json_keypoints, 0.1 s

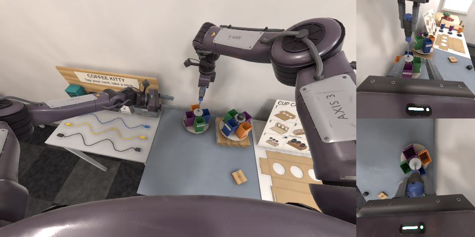R 644 -128 309, 1 0 -100, 98 -22 1, 33. L 587 26 286, 13 -93 -34, -99 -14 1, 52. Base. Camera 131 0 792, 58 -1 -82, -1 -100 0
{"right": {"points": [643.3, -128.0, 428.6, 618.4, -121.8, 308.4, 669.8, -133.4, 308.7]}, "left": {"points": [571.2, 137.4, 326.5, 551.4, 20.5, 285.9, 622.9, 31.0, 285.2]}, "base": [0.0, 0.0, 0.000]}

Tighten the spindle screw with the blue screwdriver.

{"right": {"points": [643.7, -127.8, 422.1, 634.6, -125.8, 302.0, 654.3, -129.0, 302.1]}, "left": {"points": [571.1, 137.3, 326.6, 551.3, 20.4, 286.0, 622.8, 30.9, 285.2]}, "base": [-0.1, -0.2, 0.000]}
